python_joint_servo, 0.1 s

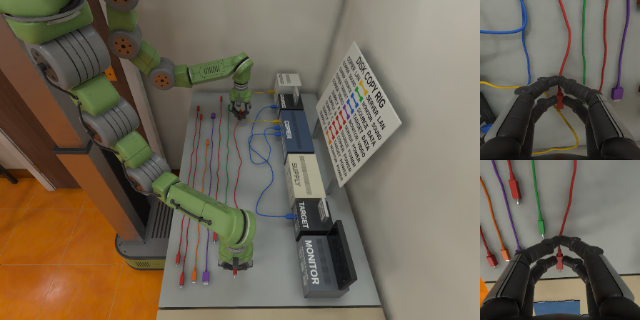R joints 36 14 4 87 133 132 98, 430 -444 855, 1 2 -100, 100 -4 0, 0, tips 19 -4 146, 18 5 147, -18 9 145, -18 -11 146. L joints 5 -12 36 79 135 129 121, 448 221 854, -1 -2 -100, -99 14 0, 0, tips 19 2 146, 18 -7 148, -18 -10 146, -18 11 146. Torso joints 795. Base. Camera 420 -721 1677, 3 63 -77, 100 -1 2
right.servo_j([0.629, 0.238, 0.061, 1.520, 2.319, 2.305, 1.712])
right.gripper.move(0.000)
right.move_thumb(0.019, -0.004, 0.146)
right.move_index(0.018, 0.005, 0.147)
right.move_middle(-0.018, 0.009, 0.145)
right.move_ring(-0.018, -0.011, 0.146)
left.servo_j([0.080, -0.217, 0.623, 1.378, 2.358, 2.244, 2.116])
left.gripper.move(0.000)
left.move_thumb(0.019, 0.002, 0.146)
left.move_index(0.018, -0.007, 0.148)
left.move_middle(-0.018, -0.010, 0.146)
left.move_ring(-0.018, 0.011, 0.146)
torso.move(0.795)
base.move(0.000, 0.000, 0.000)

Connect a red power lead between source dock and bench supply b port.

right.move_thumb(0.019, 0.029, 0.121)
right.move_index(0.018, -0.043, 0.105)
right.move_middle(-0.018, -0.034, 0.110)
right.move_ring(-0.018, 0.034, 0.111)
left.gripper.move(0.001)
left.move_thumb(0.018, -0.032, 0.120)
left.move_index(0.018, 0.041, 0.105)
left.move_middle(-0.018, 0.037, 0.109)
left.move_ring(-0.018, -0.034, 0.110)
